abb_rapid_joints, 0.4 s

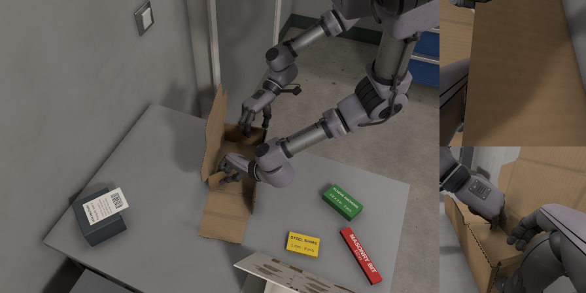R joints -40 -6 99 79 -31 -81, 188 -70 69, 21 43 -88, 90 27 35, 49, tips 13 15 124, 23 78 126, 5 78 125, -11 41 66, -27 38 59. L joints -19 -11 80 65 -36 -150, 325 54 23, 69 0 -72, -13 98 -12, 0, tips 9 -39 124, 21 -51 125, 5 -50 124, -12 -44 55, -28 -41 51. Torso joints 777. Base. Camera 424 706 1012, -9 -62 -78, -98 21 -5
T_ROB_R: MoveAbsJ [-40.1,-6.1,98.6,78.8,-31.5,-81.1], vmax, fine, tool0;
T_ROB_R: g_MoveTo 48.6;
T_ROB_R: Set_thumb [13.0,14.6,123.7];
T_ROB_R: Set_index [23.3,78.1,125.6];
T_ROB_R: Set_middle [5.0,78.3,125.2];
T_ROB_R: Set_ring [-11.4,40.6,65.6];
T_ROB_R: Set_little [-27.1,37.9,59.5];
T_ROB_L: MoveAbsJ [-18.8,-10.5,79.9,65.4,-35.7,-149.9], vmax, fine, tool0;
T_ROB_L: g_MoveTo 0.0;
T_ROB_L: Set_thumb [9.1,-38.6,123.6];
T_ROB_L: Set_index [20.7,-50.6,125.0];
T_ROB_L: Set_middle [5.0,-50.1,124.0];
T_ROB_L: Set_ring [-11.8,-43.6,55.2];
T_ROB_L: Set_little [-27.8,-40.6,50.6];
Set_torso [777.1];
Set_base [0.0,0.0,0.0];

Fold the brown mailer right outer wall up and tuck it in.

T_ROB_R: MoveAbsJ [-37.6,-6.1,98.2,77.5,-31.1,-78.4], vmax, fine, tool0;
T_ROB_R: g_MoveTo 41.7;
T_ROB_R: Set_thumb [19.4,29.1,122.9];
T_ROB_R: Set_index [23.2,78.1,125.6];
T_ROB_R: Set_middle [5.0,78.6,125.3];
T_ROB_R: Set_ring [-11.5,40.7,65.3];
T_ROB_R: Set_little [-27.1,37.9,59.6];
T_ROB_L: MoveAbsJ [-17.8,-9.9,76.8,67.0,-35.8,-151.2], vmax, fine, tool0;
T_ROB_L: g_MoveTo 0.4;
T_ROB_L: Set_thumb [20.6,-75.9,103.9];
T_ROB_L: Set_index [18.9,-33.0,116.3];
T_ROB_L: Set_middle [5.0,-34.6,114.3];
T_ROB_L: Set_ring [-11.6,-42.5,56.1];
T_ROB_L: Set_little [-27.6,-40.6,50.5];
Set_torso [775.2];
Set_base [0.1,0.1,0.0];
